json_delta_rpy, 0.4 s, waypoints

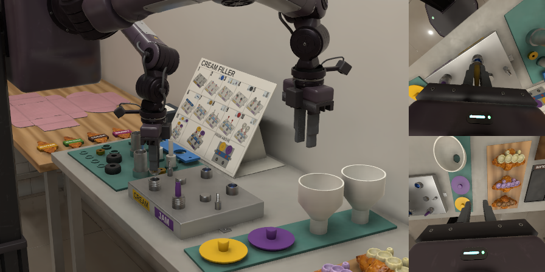R 475 -362 1145, 0 0 -100, 1 -100 0, 28. L 331 77 965, -1 0 -100, 61 79 0, 13. Base. Camera -366 -1400 1613, 47 82 -33, 87 -50 -1

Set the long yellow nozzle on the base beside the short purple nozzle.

{"right": {"position": {"x": -0.2, "y": 0.5, "z": 0.1}, "rotation": {"roll": -0.1, "pitch": 0.0, "yaw": 0.0}}, "left": {"position": {"x": -0.1, "y": 1.6, "z": 0.0}, "rotation": {"roll": -0.1, "pitch": 0.0, "yaw": 0.0}, "grip": 0.00}, "base": {"forward": 0.0, "left": -0.1, "turn_left": 0.0}}
